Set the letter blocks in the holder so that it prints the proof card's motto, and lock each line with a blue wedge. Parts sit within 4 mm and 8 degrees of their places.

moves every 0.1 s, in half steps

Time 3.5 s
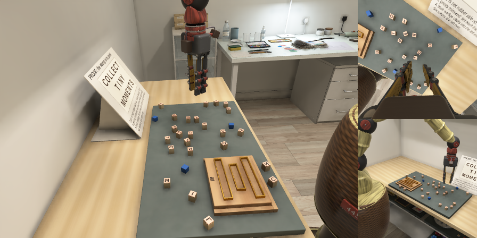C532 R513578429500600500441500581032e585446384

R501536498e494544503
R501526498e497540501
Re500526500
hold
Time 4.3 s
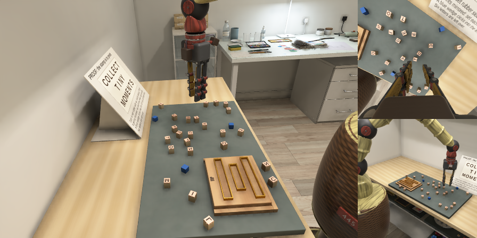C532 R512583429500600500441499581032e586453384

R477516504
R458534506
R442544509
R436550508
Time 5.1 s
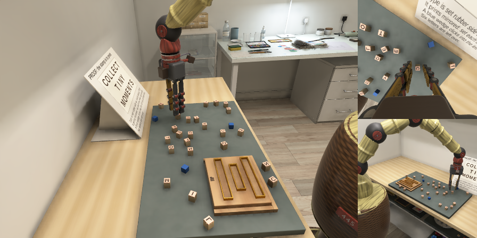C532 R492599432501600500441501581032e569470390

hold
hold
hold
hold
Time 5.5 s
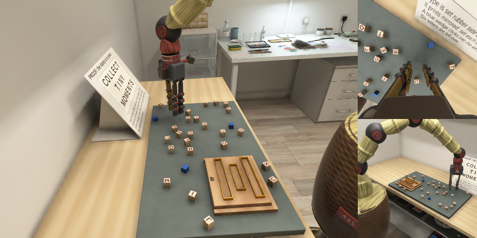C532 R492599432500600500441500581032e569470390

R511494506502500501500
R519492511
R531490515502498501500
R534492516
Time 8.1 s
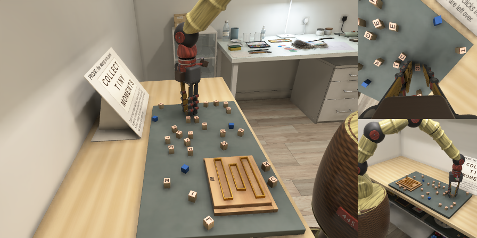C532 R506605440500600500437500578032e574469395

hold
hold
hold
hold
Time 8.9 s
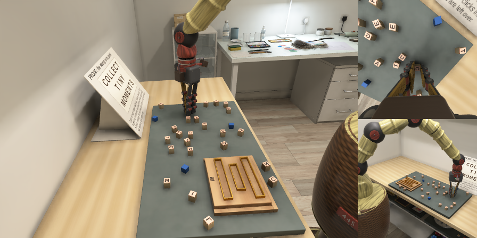C532 R506605440500600500437500578015e574469395

hold
R503472499
R504450497
R505450487502510501500
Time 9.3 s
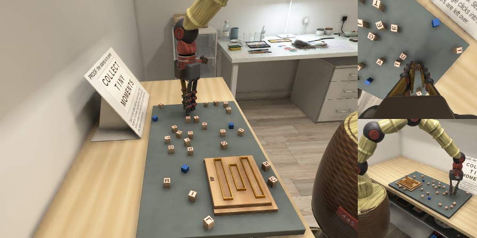C532 R506600440499600500437499578015e576466394

R510472469500522500500
R512482449500540500500
R517480432500556500500
R524474410500570500500
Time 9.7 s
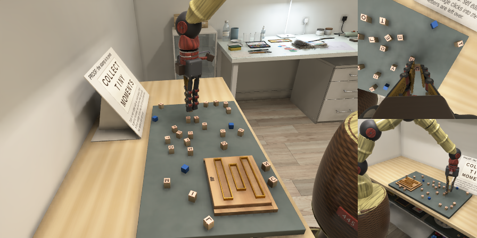C532 R508596430499600501460499592015e579461388

R527472396498580499500
R527472392498586499500
R528478390498588499500
R526484391498588499500
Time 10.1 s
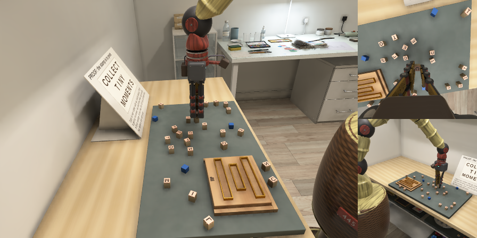C532 R513591408499600501519499598015e585452375

R526488391498588499500
R527494392498588499500
R527496392498590499500
R527502389497590501500
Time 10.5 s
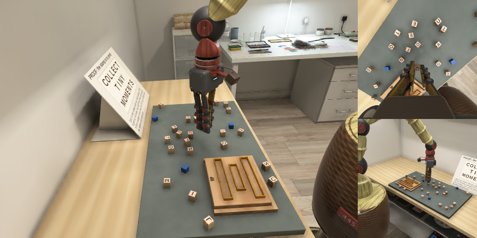C532 R518590386500600501574499567015e590447364

R527506392499586502500
R523508403500576500500
R519504419498566499500
R514504441497550501500
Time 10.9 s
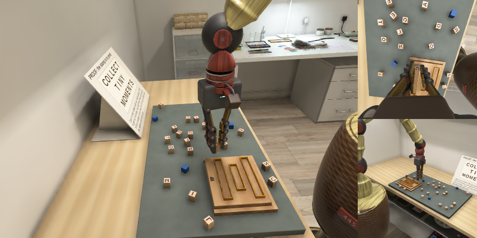C532 R522592365500600501598500518015e592445356

R509504462497534501500
R508502481498516499500
R504500493500506500500
hold
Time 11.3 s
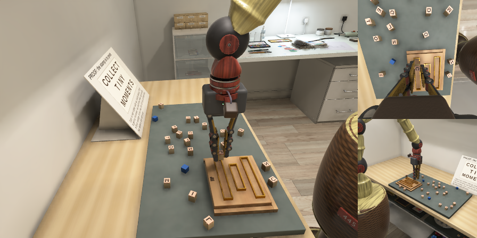C532 R524593360500600501600500502015e593445354

hold
R501508507
R500520512
R500524512
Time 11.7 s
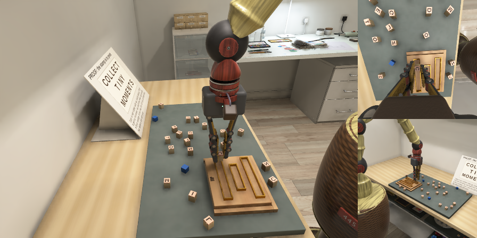C532 R523595361500600501600500502015e591446354

R499516506499498502500
R501512503
R503510504
R503508504
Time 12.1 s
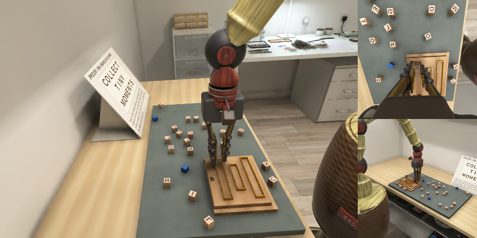C532 R523599362499600500600501503015e589448355

R502504505
hold
hold
hold
R503498499500500500510
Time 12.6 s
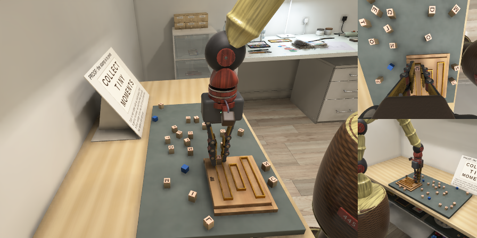C532 R523600363499600500600501503015e588449356

R503498499500500500508
hold
hold
hold
hold
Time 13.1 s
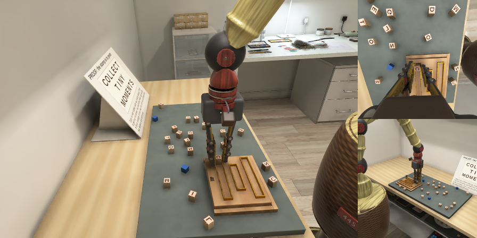C532 R523600363499600500600501503023e588449355

hold
hold
R502484501
R502466501
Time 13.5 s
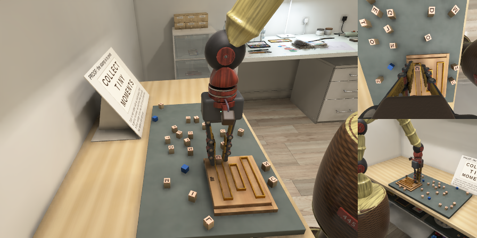C532 R523598363499600500600501503023e589448355

R505460507500496500509
R511474517500490500500
R517488536500480500500
R522496555500470500500
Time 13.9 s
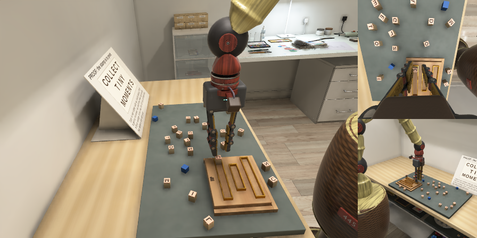C532 R525594369499600500599501514029e593446357

R527498567500464500500
R531498572500460500500
R527506563501464498500
R521522546503474499500
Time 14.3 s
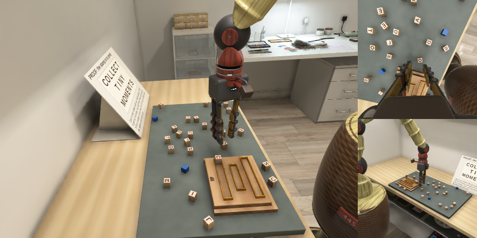C532 R531595383500600499592501539032e595445363

R513528526503484499500
hold
R502500501
hold
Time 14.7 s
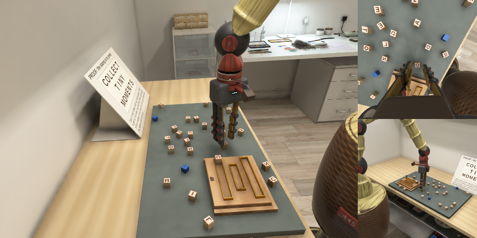C532 R531599385500600500590500543032e593447365

R503496499
R503500499499502502500
R502506501499504502500
R502516501500506500500
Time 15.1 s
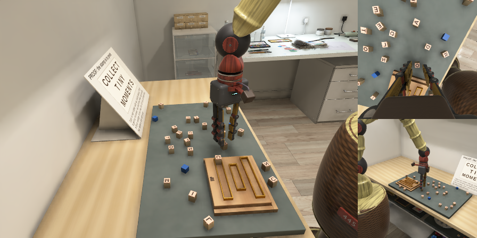C532 R532600385499600500591501541032e593447365

R502526501
R501526498
R503518499
R503506499
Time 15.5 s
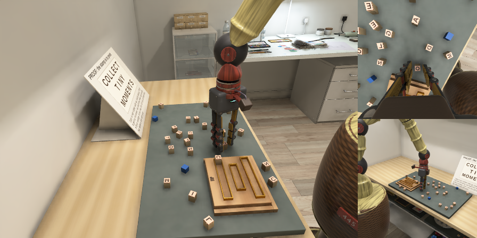C532 R531605385500600500592500540032e589450366

hold
hold
R503498499499500502468
hold
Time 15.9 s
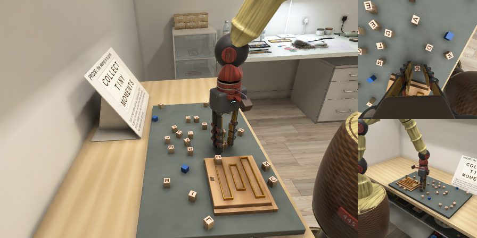C532 R531605385499600500592501540032e589450367

hold
hold
hold
hold
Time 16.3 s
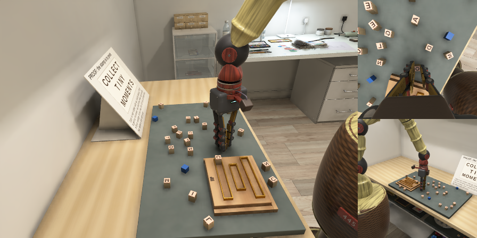C532 R531605385499600500592501540016e589450367

hold
hold
hold
hold
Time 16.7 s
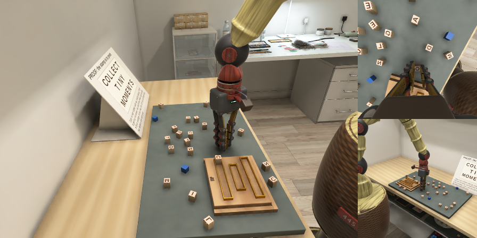C532 R531605385499600500592501540015e589450367

hold
hold
R503472499
R502446496
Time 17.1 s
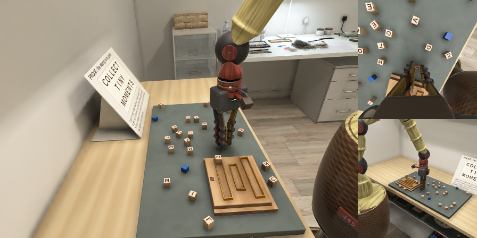C532 R531602385499600500592501540015e590450366

R498430487502504501500
R497438473501508498500
R488460455501516494500
R481484439502522488500
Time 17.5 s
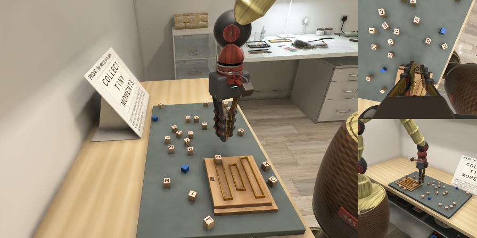C532 R530592378501600501595498532015e596444362

R476498423503530486500
R473498412502532488500
R478496415502530488500
R482496429500526487500
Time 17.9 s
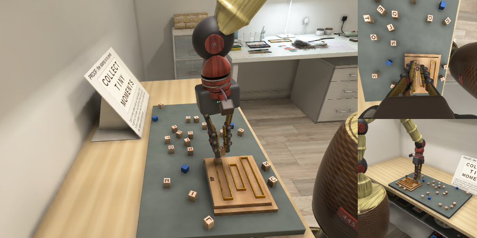C532 R524592361512599502599488511015e589447354

R488498448500520488500
R493502467500514488500
R498502483499508493500
hold
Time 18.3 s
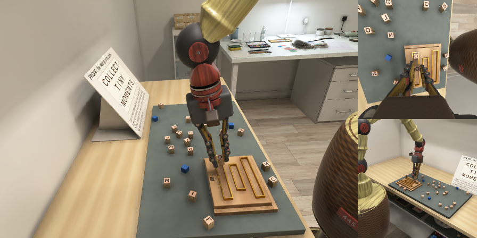C532 R522593355519598501598481503015e583450351

hold
hold
R503496499
R502500501
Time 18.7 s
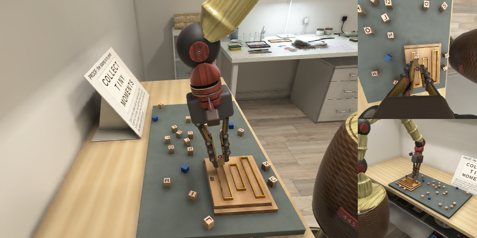C532 R522593355519598501598481503015e583450352

R500510509
R499520515
R500520513
R502514508
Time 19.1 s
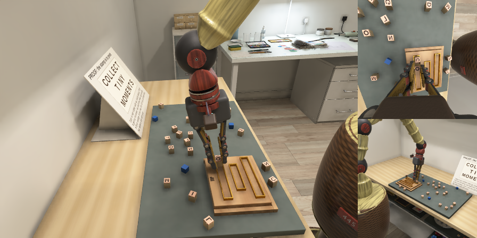C532 R522597358519598501598481503014e580452353

R504508505
R506508501499500502500
R506506501499500511500
R506506501500500521500
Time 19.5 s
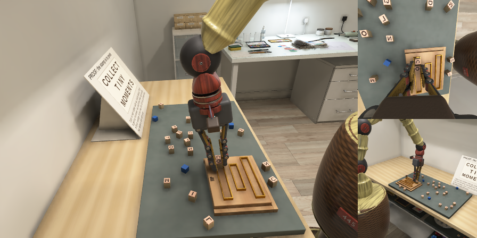C532 R522599358514599500599486503014e581452353

R508502502500500525500
R508500502499500522500
R504500505499500515500
R503500504500500509500
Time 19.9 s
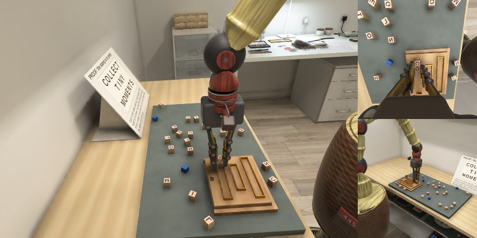C532 R523600359500600500600500503015e588449354

hold
R502498501
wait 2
R502498501500500500510
R502498501500500500508
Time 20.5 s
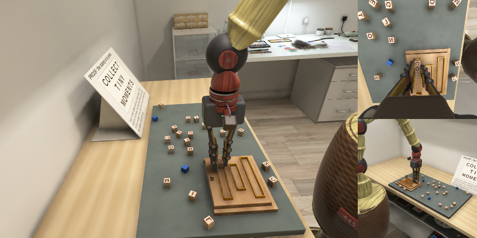C532 R523600359499600500600501503014e588449354

hold
hold
hold
hold
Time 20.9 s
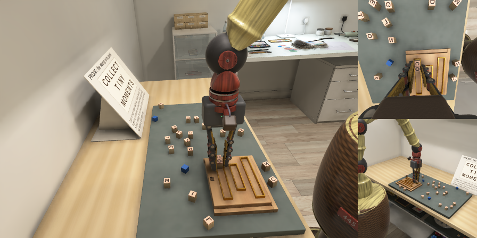C532 R523600359499600500600501503023e588449354

hold
hold
R503486499
R503468499
R499460493502498501505
